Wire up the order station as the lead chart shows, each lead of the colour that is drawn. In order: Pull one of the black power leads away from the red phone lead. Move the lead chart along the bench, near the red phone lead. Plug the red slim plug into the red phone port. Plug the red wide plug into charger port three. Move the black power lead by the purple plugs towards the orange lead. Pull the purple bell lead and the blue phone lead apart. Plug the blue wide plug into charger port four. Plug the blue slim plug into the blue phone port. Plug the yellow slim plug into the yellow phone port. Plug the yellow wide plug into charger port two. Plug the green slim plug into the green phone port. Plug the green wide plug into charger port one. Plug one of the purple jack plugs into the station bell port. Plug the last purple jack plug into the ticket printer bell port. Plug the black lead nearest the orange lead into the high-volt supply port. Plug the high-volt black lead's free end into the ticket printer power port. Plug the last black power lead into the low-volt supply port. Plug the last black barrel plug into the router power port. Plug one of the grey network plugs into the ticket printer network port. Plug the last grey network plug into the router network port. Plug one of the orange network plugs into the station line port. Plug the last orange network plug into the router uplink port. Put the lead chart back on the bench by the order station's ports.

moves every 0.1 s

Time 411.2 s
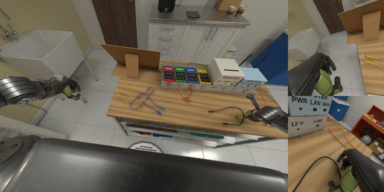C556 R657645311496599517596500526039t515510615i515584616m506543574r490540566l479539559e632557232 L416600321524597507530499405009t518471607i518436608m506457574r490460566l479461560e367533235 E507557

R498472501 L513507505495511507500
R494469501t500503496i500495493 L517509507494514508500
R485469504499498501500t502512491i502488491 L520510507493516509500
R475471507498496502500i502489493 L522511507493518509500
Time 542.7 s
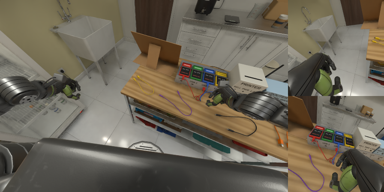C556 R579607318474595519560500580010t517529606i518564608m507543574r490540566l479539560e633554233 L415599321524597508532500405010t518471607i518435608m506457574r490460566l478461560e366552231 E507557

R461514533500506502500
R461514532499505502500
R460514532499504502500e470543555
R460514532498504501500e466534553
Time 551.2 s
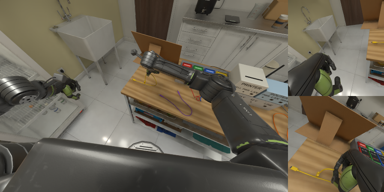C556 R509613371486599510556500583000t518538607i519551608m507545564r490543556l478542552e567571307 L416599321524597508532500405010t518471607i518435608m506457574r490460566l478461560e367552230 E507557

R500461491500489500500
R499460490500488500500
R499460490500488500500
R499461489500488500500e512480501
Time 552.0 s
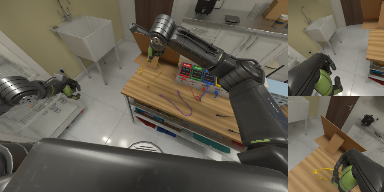C556 R507579363483598504524500597000t518538607i519551608m507545564r490543556l478542552e576556308 L416599321524597508532500405010t518471607i518435608m506457574r490460566l478461560e367552230 E507557

R499461489500488500500
R499461489500488500500e504479500
R499461489500488500500e503479500
R499460489500488500500e502480499
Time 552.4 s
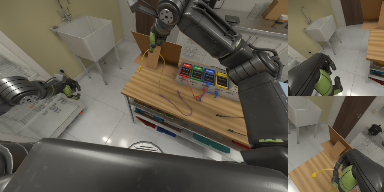C556 R506563359483599501506500600000t518538607i519551608m507545564r490543556l478542552e578548308 L416599321524597508532500405010t518471607i518435608m506457574r490460566l478461560e367552230 E507557

R499462489500488500500e501480499
R499464490500488500500
R499467491500490501500
R500473492500492501500
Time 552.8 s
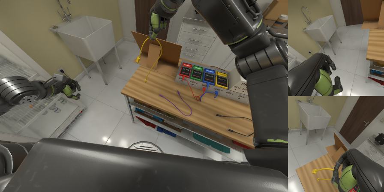C556 R505548355483598498490500599000t518538607i519551608m507545564r490543556l478542552e578540308 L416599321524597508532500405010t518471607i518435608m506457574r490460566l478461560e367552230 E507557

R500479494500494500500
R500485495500496500500
R500492497
R501497498500499500500
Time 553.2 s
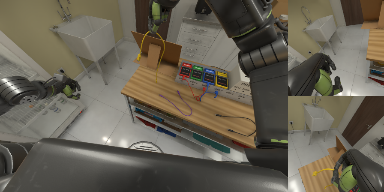C556 R505543354483599497485500599000t518538607i519551608m507545564r490543556l478542552e577536307 L416599321524597508532500405010t518471607i518435608m506457574r490460566l478461560e367552230 E507557

hold
hold
hold
hold
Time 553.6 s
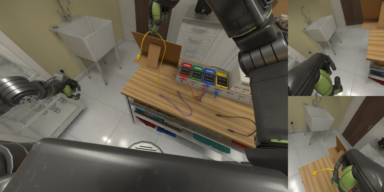C556 R505543354483599497484500599000t518538607i519551608m507545564r490543556l478542552e577536307 L416599321524597508532500405010t518471607i518435608m506457574r490460566l478461560e367552230 E507557

hold
hold
hold
hold
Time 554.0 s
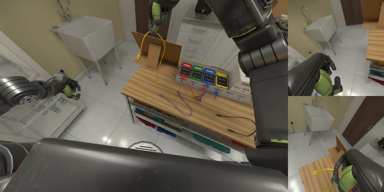C556 R505543354483599497484500599000t518538607i519551608m507545564r490543556l478542552e577536307 L416599321524597508532500405010t518471607i518435608m506457574r490460566l478461560e367552230 E507557

hold
hold
B500499500
B499494500
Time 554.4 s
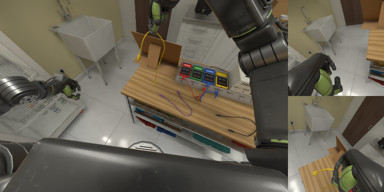C556 R505543354483599497484500599000t518538607i519551608m507545564r490543556l478542552e578536307 L416599321525597508532500405010t518471607i518435608m506457574r490460566l478461560e367552230 E507557

B498487500
B496480501
B495473501
B494466501
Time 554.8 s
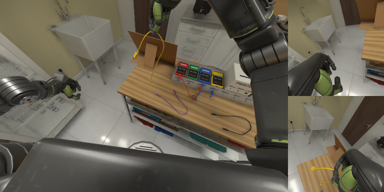C556 R506543354483599497484500599000t518538607i519551608m507545564r490543556l478542552e577537307 L417599321525597508532500405010t518471607i518435608m506457574r490460566l478461560e366552231 E507557

B493460501
B492455501
B491449502
B491445502
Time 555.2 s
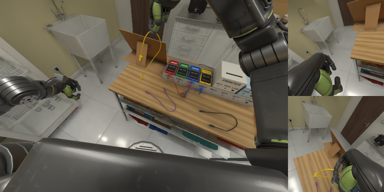C556 R505543354483599497484500599000t518538607i519551608m507545564r490543556l478542552e576537308 L416599321525597508532500405010t518471607i518435608m506457574r490460566l478461560e365552231 E507557

B490440502
B489437502
B488433502
B488431502
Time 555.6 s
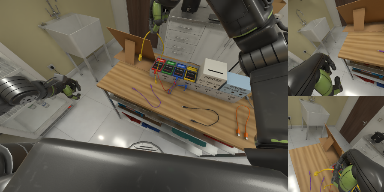C556 R505543354483599497484500599000t518538607i519551608m507545564r490543556l478542552e574537308 L416599321524597508532500405010t518471607i518435608m506457574r490460566l478461560e364552231 E507557

B488430502
B488430502
B488429502
B488430502
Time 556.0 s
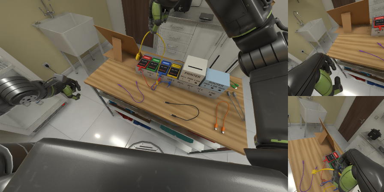C556 R505543354483599497484500599000t518538607i519551608m507545564r490543556l478542552e574536308 L416599321524597508532500405010t518471607i518435608m506457574r490460566l478461560e363552231 E507557

B488432502
B488434502
B489436502
B490440502
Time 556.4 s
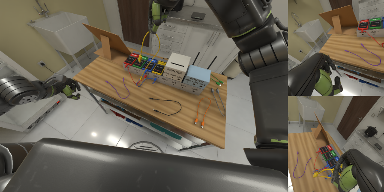C556 R504543354483599497484500599000t518538607i519551608m507545564r490543556l478542552e574536309 L416599321524597508532500405010t518471607i518435608m506457574r490460566l478461560e363552231 E507557

B490444502
B491448501
B492453501
B493459501
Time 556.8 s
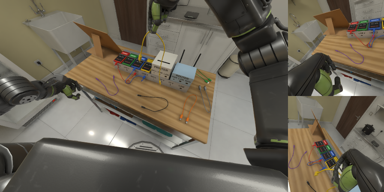C556 R504543354483598497484500599000t518538607i519551608m507545564r490543556l478542552e574536308 L415599321524597508532500405010t518471607i518435608m506457574r490460566l478461560e364552231 E507557

B494466501
B495472501
B497479501
B498486501
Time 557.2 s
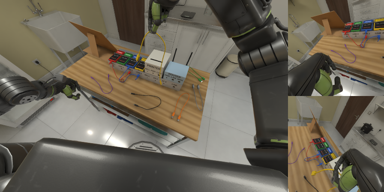C556 R504543354483598497484500599000t518538607i519551608m507545564r490543556l478542552e575536308 L415599321524597508532500405010t518471607i518435608m506457574r490460566l478461560e365552231 E507557

B499493500
hold
hold
hold
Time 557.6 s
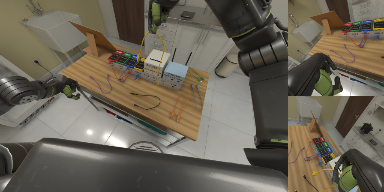C556 R505543354483599497484500599000t518538607i519551608m507545564r490543556l478542552e577536307 L416599321525597508532500405010t518471607i518435608m506457574r490460566l478461560e367552230 E507557

hold
hold
hold
hold
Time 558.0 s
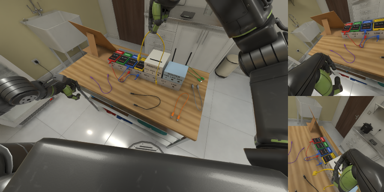C556 R505543354483599497484500599000t518538607i519551608m507545564r490543556l478542552e577537307 L416599321524597508532500405010t518471607i518435608m506457574r490460566l478461560e367552230 E507557

hold
hold
hold
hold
